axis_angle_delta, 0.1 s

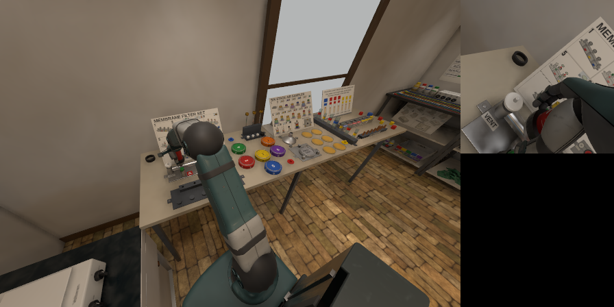R 705 -26 103, -5 0 -100, 100 -6 -5, 64, tips 16 8 124, 24 86 125, 8 89 126. Base. Head -38 41. Camera 8 123 709, 60 -47 -65, -62 -79 0

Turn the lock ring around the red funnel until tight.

position: -0.9 -4.7 -0.1; rotation: 0.00 0.00 -1.00 4.5; gripper: 5.2; thumb: 0.0 0.0 0.0; middle: -0.2 -0.4 -0.1
base: 0.0 0.0 0.0
